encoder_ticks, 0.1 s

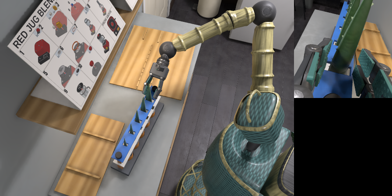R joints 147 41 43 118 16 -44 91, 569 17 1072, -18 87 -45, 98 20 -2, 46. Torso joints 434. Base. Camera 145 605 2223, 31 -41 -86, -80 -60 0
3718,2511,2542,3395,2229,1543,3087,46,434,0,0,2048

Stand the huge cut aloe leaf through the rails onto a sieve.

3719,2510,2542,3395,2228,1542,3088,46,434,0,0,2048
